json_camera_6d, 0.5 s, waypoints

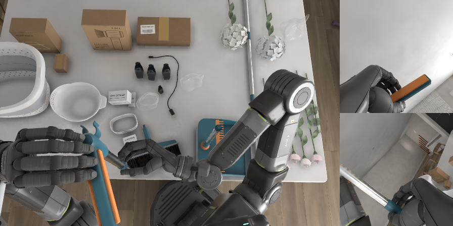R -118 130 709, -92 35 -18, -38 -91 17, 15, tips 15 30 124, 21 60 125, 5 60 124, -12 57 121, -27 58 109. L -112 78 387, 100 -2 4, -4 17 98, 21, tips 15 -27 125, 21 -64 125, 5 -63 125, -12 -64 121, -27 -61 109. Camera 2171, 1 -28 -96
{"right": {"position": [-0.118, 0.130, 0.709], "rotation": [0.105, -0.228, -0.968, -0.380, -0.909, 0.173], "gripper": 0.015, "thumb": [0.015, 0.030, 0.124], "index": [0.021, 0.060, 0.125], "middle": [0.005, 0.060, 0.124], "ring": [-0.012, 0.057, 0.121], "little": [-0.027, 0.058, 0.109]}, "left": {"position": [-0.112, 0.078, 0.387], "rotation": [0.028, 0.985, -0.172, -0.037, 0.173, 0.984], "gripper": 0.021, "thumb": [0.015, -0.027, 0.125], "index": [0.021, -0.064, 0.125], "middle": [0.005, -0.063, 0.125], "ring": [-0.012, -0.064, 0.121], "little": [-0.027, -0.061, 0.109]}}

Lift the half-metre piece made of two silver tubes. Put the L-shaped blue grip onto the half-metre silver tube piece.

{"right": {"position": [-0.117, 0.130, 0.708], "rotation": [0.105, -0.227, -0.968, -0.381, -0.908, 0.172], "gripper": 0.001, "thumb": [0.017, 0.048, 0.118], "index": [0.021, 0.050, 0.121], "middle": [0.005, 0.055, 0.123], "ring": [-0.012, 0.055, 0.120], "little": [-0.027, 0.058, 0.109]}, "left": {"position": [-0.115, 0.077, 0.387], "rotation": [-0.090, 0.981, -0.174, -0.024, 0.172, 0.985], "gripper": 0.006, "thumb": [0.013, -0.046, 0.119], "index": [0.021, -0.052, 0.121], "middle": [0.005, -0.058, 0.123], "ring": [-0.012, -0.063, 0.121], "little": [-0.027, -0.060, 0.109]}}
